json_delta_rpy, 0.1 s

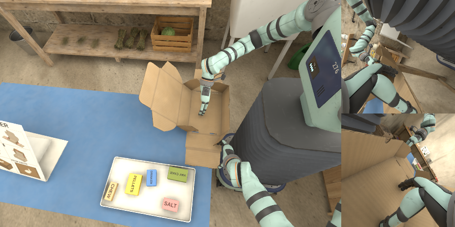R 405 -74 813, 16 1 -99, 1 100 2, 81, tips 13 -9 103, 18 90 104, 3 90 105. L 315 175 823, 31 -6 -95, 2 100 -5, 81, tips 13 10 103, 18 -89 104, 4 -90 105. Base. Camera 440 425 1616, 13 -47 -87, -99 -14 -7

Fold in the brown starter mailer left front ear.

{"right": {"position": {"x": 0.3, "y": 0.1, "z": -0.2}}, "left": {"position": {"x": 8.7, "y": -14.7, "z": 4.6}, "rotation": {"roll": 0.0, "pitch": 6.0, "yaw": 0.0}}}
